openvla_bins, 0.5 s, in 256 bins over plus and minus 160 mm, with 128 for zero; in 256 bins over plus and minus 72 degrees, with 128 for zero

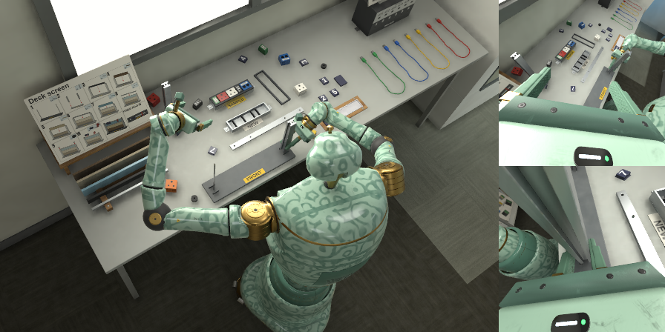R 154 -93 2122, -71 65 29, -56 -76 34, 26. L -188 -184 1742, 41 -27 87, 82 54 -21, 110. Base. Camera 2642, 8 -46 -88

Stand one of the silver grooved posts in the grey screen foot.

127 132 137 128 128 128 0 128 128 128 128 128 128 255 128 128 128
